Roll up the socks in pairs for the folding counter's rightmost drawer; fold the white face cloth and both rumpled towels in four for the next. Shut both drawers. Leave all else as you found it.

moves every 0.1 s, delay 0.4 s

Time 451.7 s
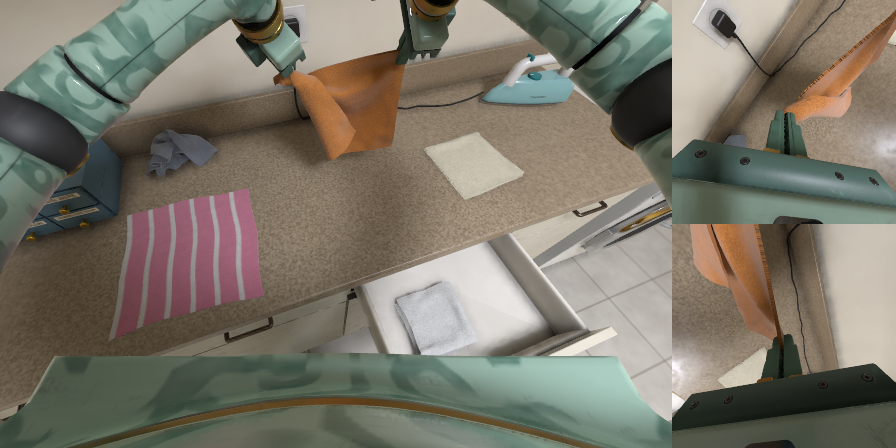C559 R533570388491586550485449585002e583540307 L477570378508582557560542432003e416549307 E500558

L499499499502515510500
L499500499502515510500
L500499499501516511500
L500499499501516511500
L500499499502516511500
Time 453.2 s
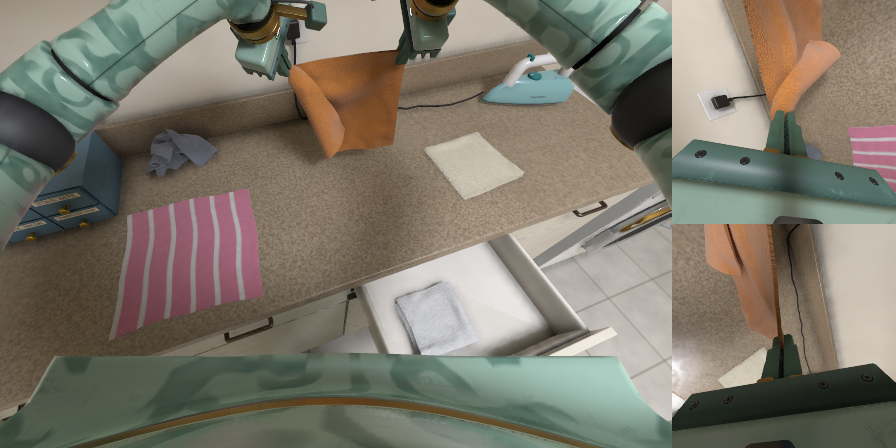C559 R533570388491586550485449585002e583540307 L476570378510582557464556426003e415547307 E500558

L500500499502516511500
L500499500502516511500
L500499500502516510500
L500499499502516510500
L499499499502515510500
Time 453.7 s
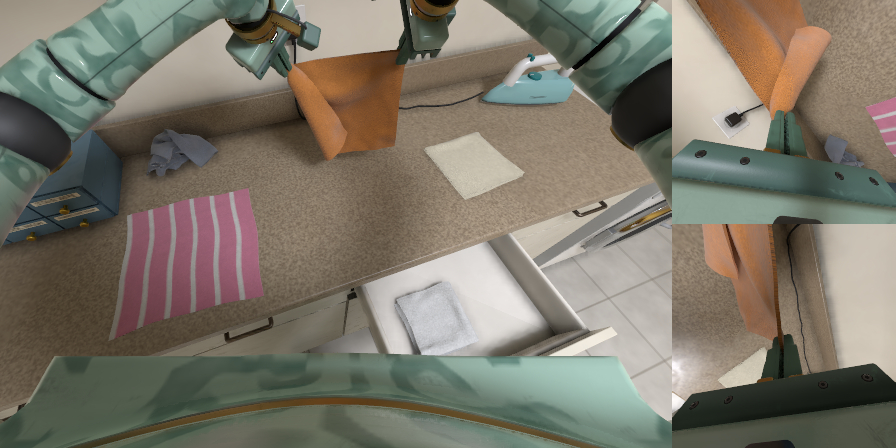C559 R533570388491586550485449585002e583540307 L476570378511582557435549442003e414547307 E500558

L499499499502515510500
L500499499502516510500
L500499499503516510500
L500500499503515510500
L499500499502515510500
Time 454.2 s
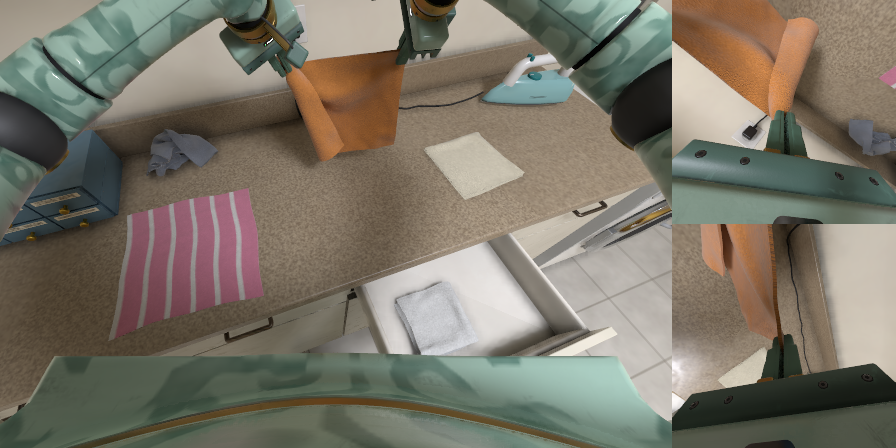C559 R533570388491586550485449585002e583540307 L476570378512582556414537465003e413546307 E500558

L500499499502516510500
L500499500503516510500
L500499500503516511500
L500499499503516511500
L500499499502516510500
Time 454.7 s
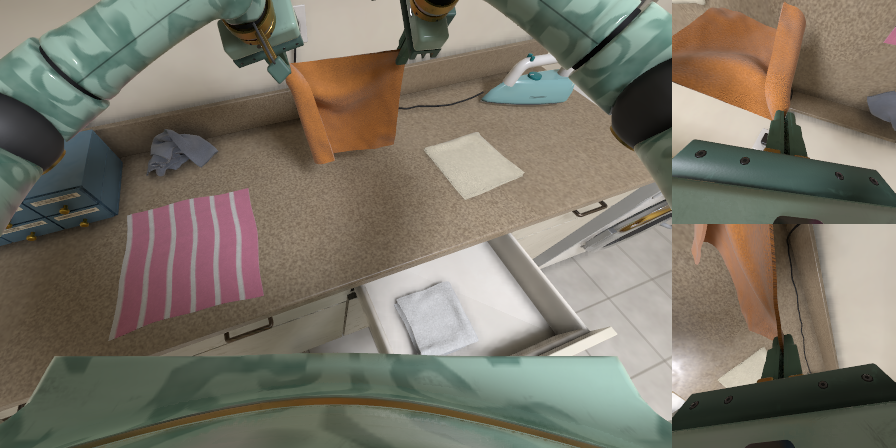C559 R533570388491586550485449585002e583540307 L476570378513582556402521493003e413546306 E500558

L499500499502515510500
L499499499503515510500
L500499499503516510500
L500500499502516510500
L500500499502515510500
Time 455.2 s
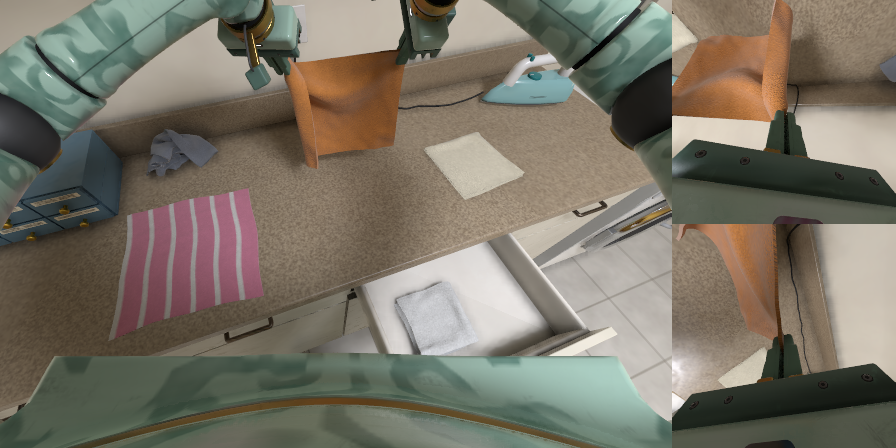C559 R533570388491586550485449585002e583540307 L476570378515582556402502522003e412546306 E500558

L500499500503515510500
L500499500503516510500
L500499499503516510500
L499500499503516510500
L499500499503516510500
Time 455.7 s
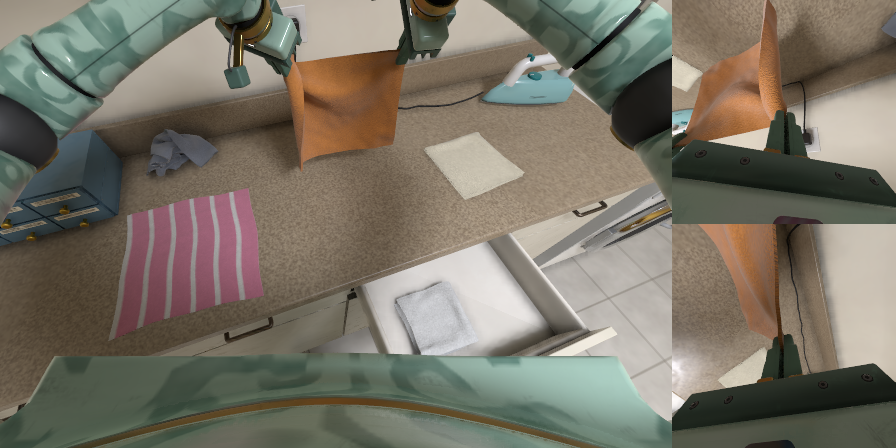C559 R533570388491586550485449585002e583540307 L476570378515582555413484547003e412546306 E500558

L500500499503515510500
L500499499503514510500
L500499499502513509500
L500499499502511507500
L500499499501508505500
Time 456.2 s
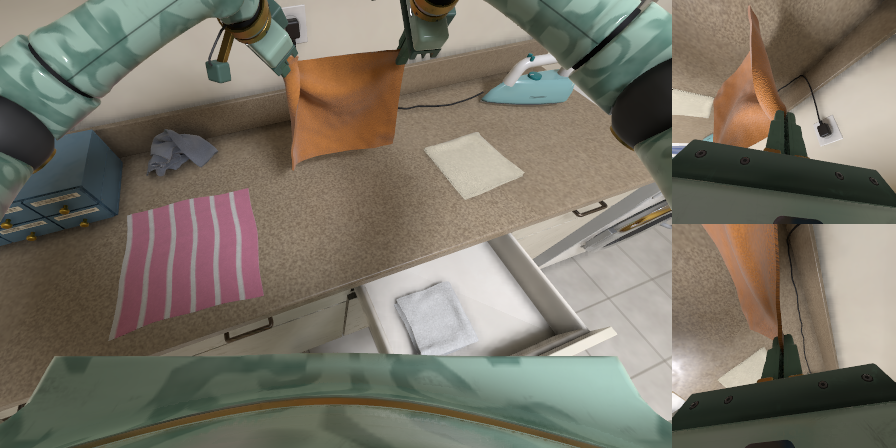C559 R533570388491586550485449585002e583540307 L476570378517582555435467568003e411546306 E500558

hold
hold
hold
hold
hold
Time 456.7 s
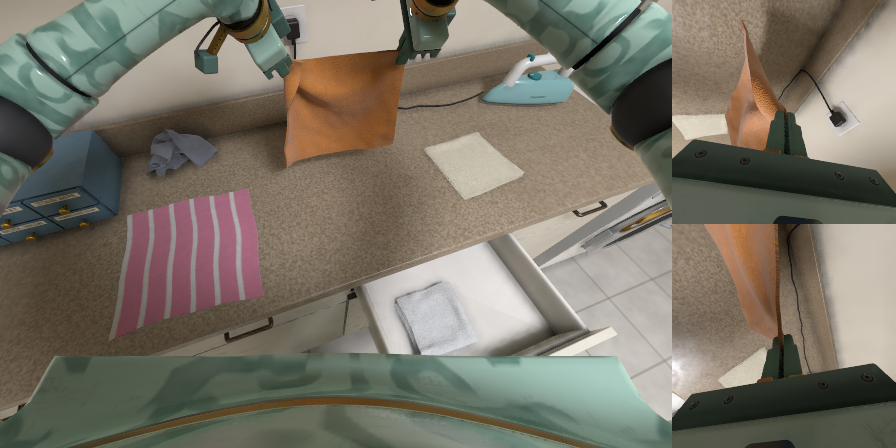C559 R533570388491586550485449585002e583540307 L476570378517582555454458578003e411545306 E500558

hold
hold
hold
hold
hold
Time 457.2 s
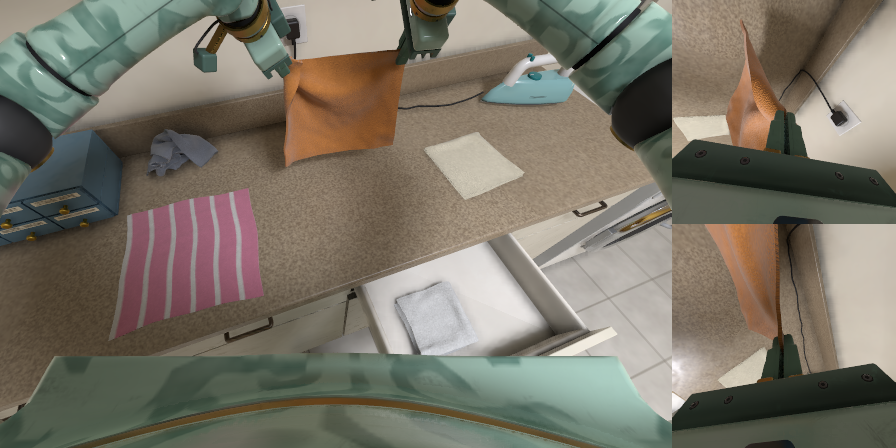C559 R533570388491586550485449585002e583540307 L476570378517582555453458578003e411545306 E500558

R500503498 L500503499501501500500
R500506497 L500506498
R501511497 L500511497
R501515496 L500514496
R501518495499500500500 L501517495e499513498
R501519495 L502517495
R500519494 L501518494
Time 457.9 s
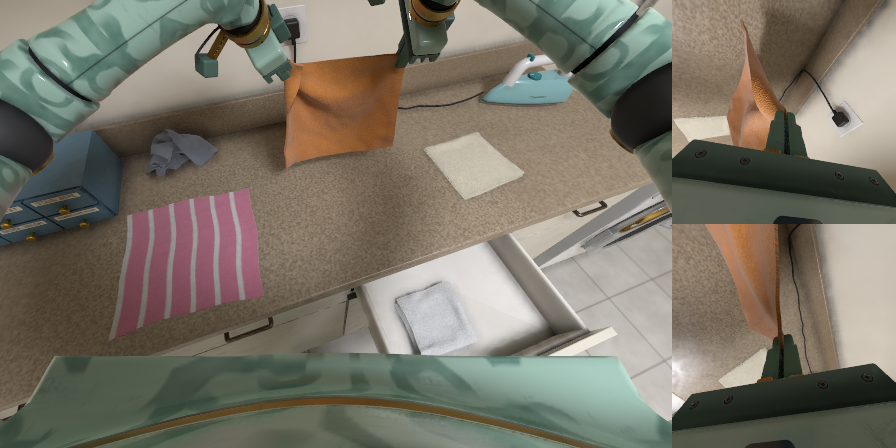C559 R533572387491586550485449585002e584541307 L476572377517582555454457578003e410547305 E500558

R501518493 L501518493
R502516490 L501516491
R502514488 L502513488
R502511485500499500500 L503511485
R503510483 L503510483
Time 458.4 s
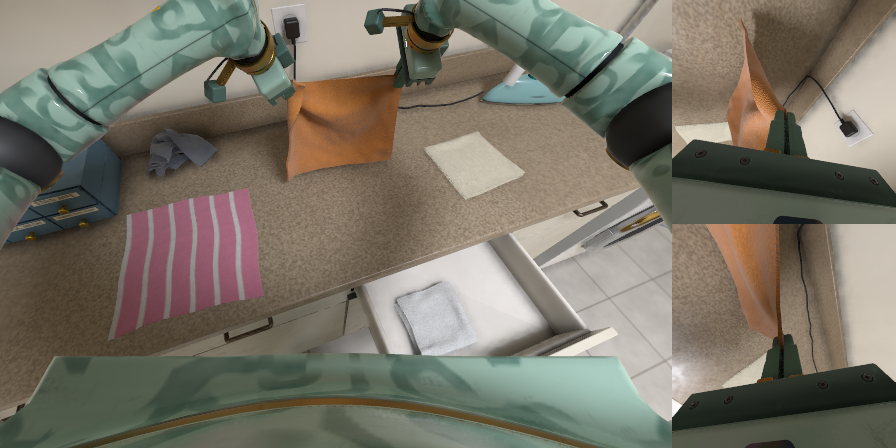C559 R533582385491587549485450585002e586546305 L476582375517582555454457578003e409553304 E500558

R503509481 L503509482
R504508481 L503508481
R504508481 L503508481
R503508481 L503508481
R503509482 L503510482500501501500
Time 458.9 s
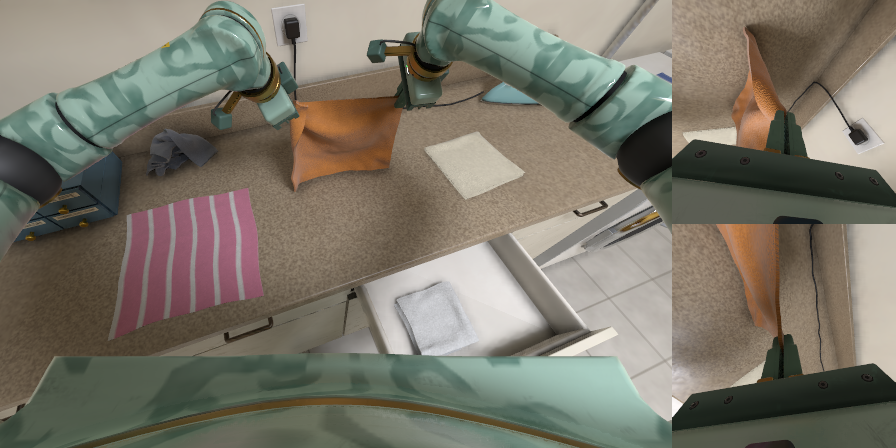C559 R535588377491587549485450585002e593550302 L478588367517581555454457578003e406556301 E500558

R503511483 L503511483
R503512484500500500500 L503512484500501501500
R503513484501500500500 L503513484500502501500
R503514484 L503513485500502501500
R503513485 L503513485500502501500
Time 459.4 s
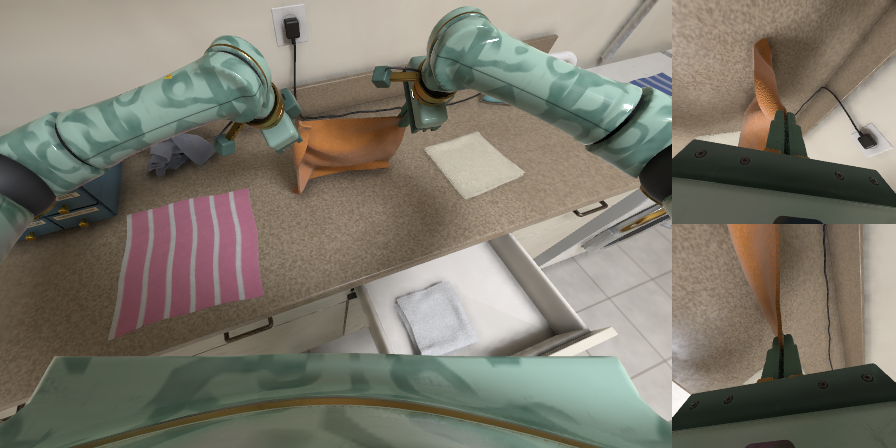C559 R536593368491587549485450585002e599553298 L479593358517581555455457578003e404559299 E500558

R503513485501500500500 L502514485500502502500
R502514486 L502515485
R502514485501500500500 L503514485500502502500
R502514485 L503514485501503502500
R503514485501499500500 L503514485501505504500
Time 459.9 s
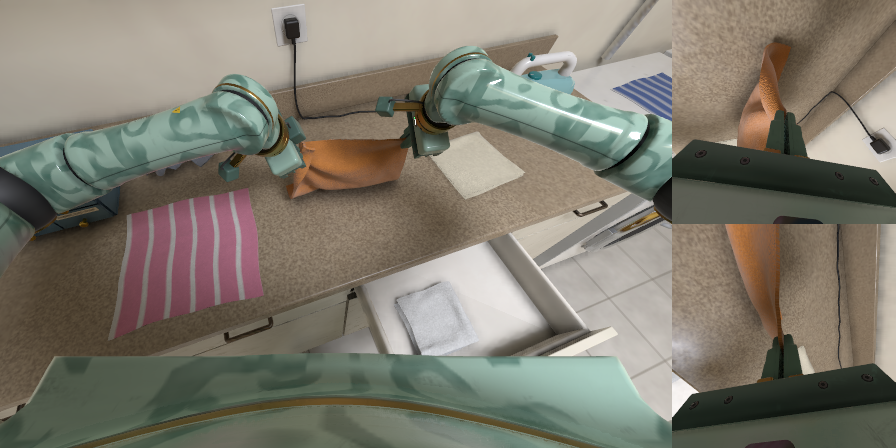C559 R538600360491586550485449585002e604557294 L480600350517582555458456579003e403563297 E500558

R503514486 L502513486501507506500
R503514485501500500500 L502514486502510508500
R503513485 L502514486503512510500
R502514485501500500500 L502514485503512511500
R502514486502500501500 L503513485502513511500
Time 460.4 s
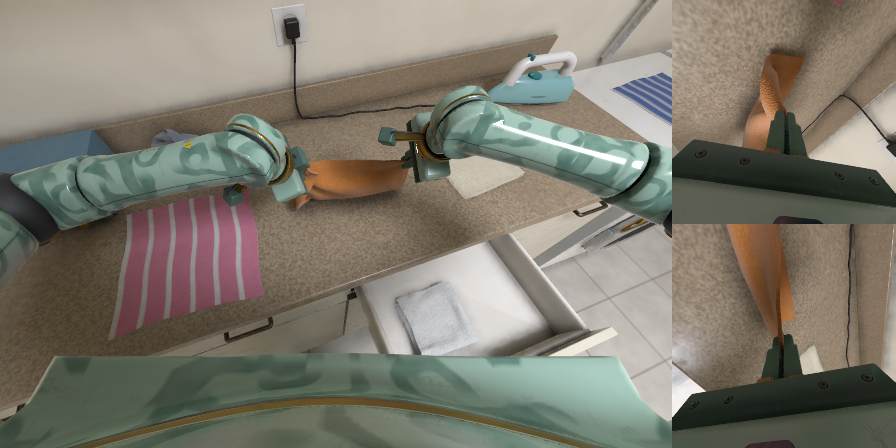C559 R539608352491585552485448584002e607561289 L482607342516582555466452581003e403567295 E500558

R503514486 L503514486502513511500
R503513486 L503513486503513511500e505507498
R502513486501500500500 L503513486503513512500
R502513486 L502514486502513512500
R502512487501500500500 L502513488502513511500
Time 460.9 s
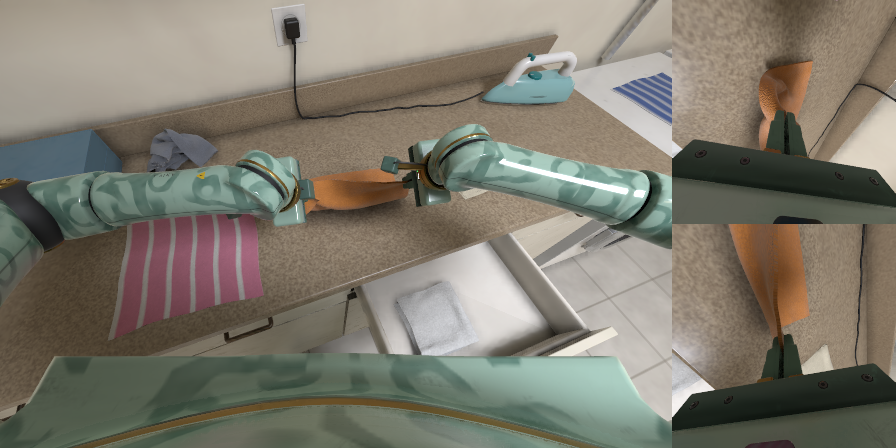C559 R540615345490584553486446583002e611565284 L483615335513582555495445583003e404569295 E500558

R502511489 L502511489502513511500
R502510490501499500500 L502509489502513511500
R502509491 L502508490502514511500
R502508491501500500500e503501496 L501508491501514511500e505494506
R501508491 L501508492501514511500e506487510
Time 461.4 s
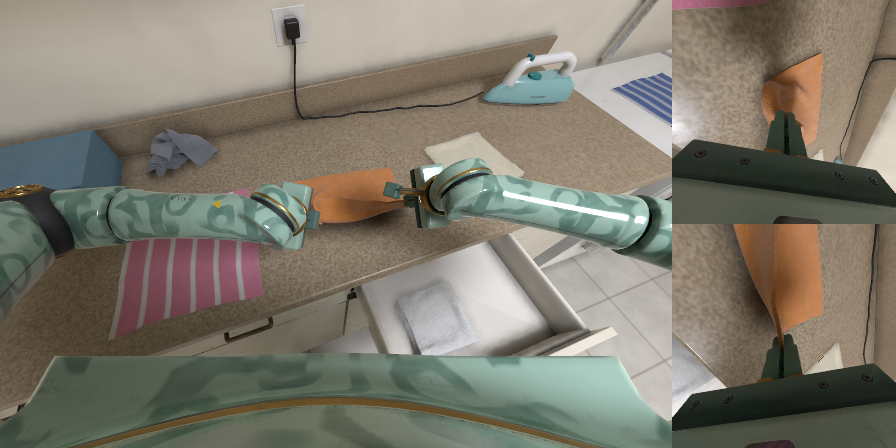C559 R541622338490583554486445582002e613569280 L484622329510582556525443578003e406572295 E500558

R501507492 L502508492501513511500e509483513
R501508492 L502508492501513511500e511483513
R502508491501500500500 L501508491501513511500e512483513
R502508491 L501508491501514511500e513483512
R501507492 L502507492501513510500e516480513
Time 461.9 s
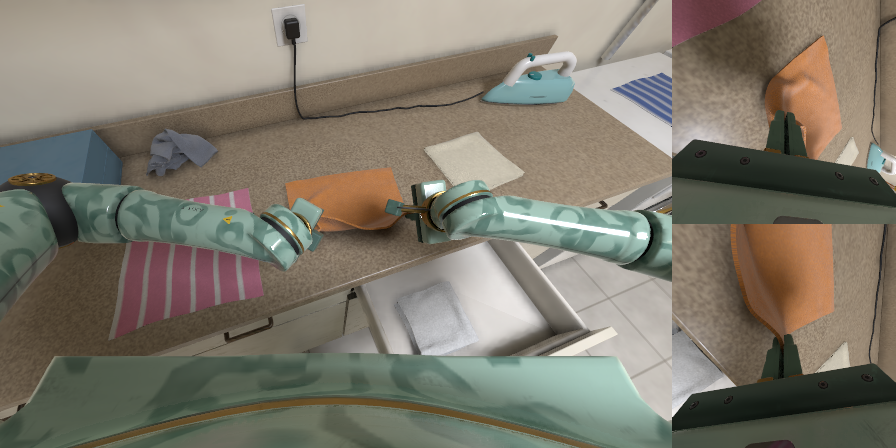C559 R542627334490583555486444582002e614570277 L485626324508582557554449566003e410568299 E500558

R501506493 L502506493501511509500e519478514
R501505494 L501505494500509508500e517481512
R501503496 L500504495500507506500e513486508
R500502498 Le507492504
hold
